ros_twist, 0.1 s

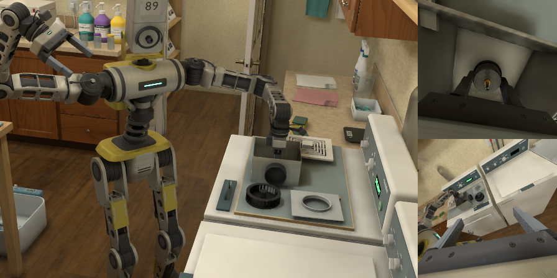R 296 -360 480, 58 59 -56, 58 -78 -23, 110. L 470 309 51, 0 0 -100, 74 -67 0, 56. Base. Camera 1615 -921 896, -71 57 -42, 60 80 5

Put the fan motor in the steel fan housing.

right_twist: {linear: {x: 0.000, y: 0.000, z: 0.000}, angular: {x: 0.00, y: 0.00, z: 0.00}}
right_gripper: {position: 0.110}
left_twist: {linear: {x: 0.000, y: 0.000, z: 0.009}, angular: {x: 0.00, y: 0.00, z: -1.99}}
left_gripper: {position: 0.048}
cmd_vel: {linear: {x: 0.000, y: 0.000}, angular: {z: 0.00}}
